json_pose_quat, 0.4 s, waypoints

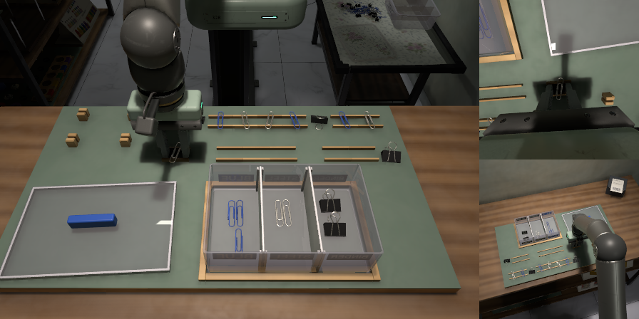R 597 -78 37, 0 0 -100, 0 -100 0, 25. Camera 1021 41 519, -64 0 -77, 0 100 0
{"arm": {"position": [0.597, -0.078, 0.037], "rotation": [0.001, -1.000, 0.002, -0.002], "gripper": 0.025}}

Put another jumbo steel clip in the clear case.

{"arm": {"rotation": [-0.003, -1.000, 0.002, -0.001], "gripper": 0.000}}
